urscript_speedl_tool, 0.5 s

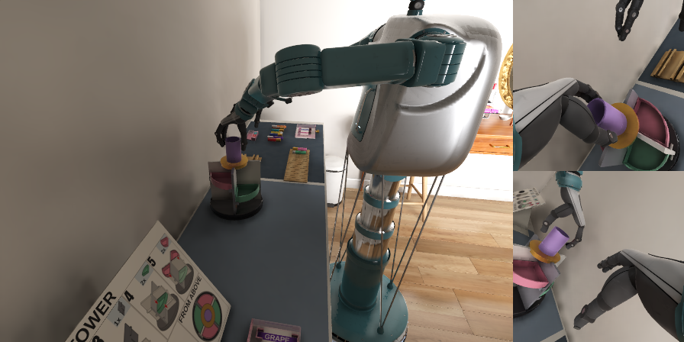R -52 393 1105, -43 87 -25, -74 -50 -45, 96, tips 15 -13 123, 24 104 125, 7 106 126. L -89 410 909, -1 100 0, 86 1 -50, 66, tips 15 -6 125, 24 -87 125, 6 -88 125. Base. Camera 1465, -1 49 87, 100 2 0

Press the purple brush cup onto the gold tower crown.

speedl(in_tool([0.000, 0.000, 0.000, 0.00, 0.00, 0.00]), a=5) # right
rq_move(0) # right
set_thumb([0.000, 0.000, 0.000]) # right
set_index([0.000, 0.000, 0.000]) # right
set_middle([0.000, 0.000, 0.000]) # right
speedl(in_tool([-0.041, 0.025, -0.083, 0.00, 0.00, 0.00]), a=5) # left
rq_move(0) # left
set_thumb([0.000, 0.036, -0.004]) # left
set_index([0.000, -0.035, -0.002]) # left
set_middle([0.001, -0.037, 0.000]) # left
set_base([0.000, 0.000, 0.000])
